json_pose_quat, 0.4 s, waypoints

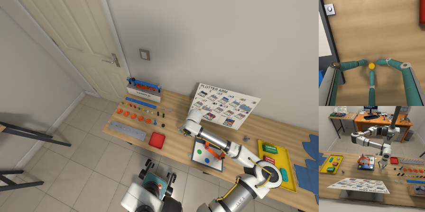R 557 -38 813, 0 -1 -100, 50 86 -1, 29, tips 0 -21 200, 18 11 200, -18 11 199. Base. Camera 241 26 1678, 44 24 -87, 47 -88 -1
{"arm": {"position": [0.557, -0.038, 0.813], "rotation": [0.001, 0.261, 0.965, -0.004], "gripper": 0.029, "thumb": [0.000, -0.021, 0.200], "index": [0.018, 0.011, 0.200], "middle": [-0.018, 0.011, 0.199]}, "base": [0.000, 0.000, 0.000]}

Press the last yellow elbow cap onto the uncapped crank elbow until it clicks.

{"arm": {"position": [0.558, -0.037, 0.813], "rotation": [0.003, 0.263, 0.965, 0.001], "gripper": 0.012, "thumb": [0.000, -0.010, 0.200], "index": [0.010, 0.005, 0.200], "middle": [-0.011, 0.006, 0.200]}}
